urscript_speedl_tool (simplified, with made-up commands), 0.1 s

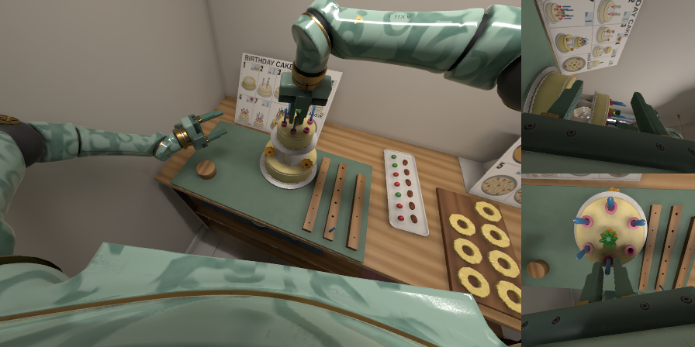R 100 328 391, 1 99 13, 99 1 -13, 16. L -138 419 478, 85 -1 53, -1 -100 0, 72. Base. Camera 614, 0 84 54, 100 0 0

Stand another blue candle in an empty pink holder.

right: speedl(in_tool([0.000, 0.000, 0.000, 0.00, 0.00, 0.00]), a=5)
right: rq_move(206)
left: speedl(in_tool([0.000, 0.000, 0.000, 0.00, 0.00, 0.00]), a=5)
left: rq_move(88)
set_base([0.000, 0.000, 0.00])
